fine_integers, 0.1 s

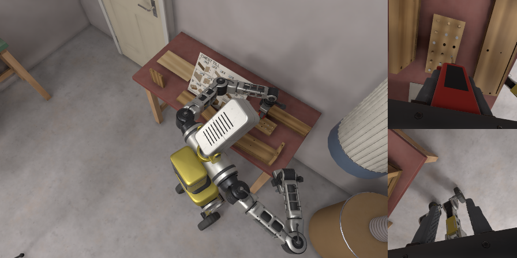R 301 -282 200, 0 0 -100, -33 -94 0, 45. L 538 105 190, 0 0 -100, -95 -33 0, 42. Base. Camera -224 -326 1580, 22 37 -90, 84 -54 -2
30063,-28180,20021,30942,-5334,-17,4502,53796,10452,19012,25547,-18228,10,4181,0,0,0

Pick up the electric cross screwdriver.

30049,-28174,20033,30943,-5331,-11,4502,53903,10543,18412,25557,-18224,27,3187,-4,3,-1
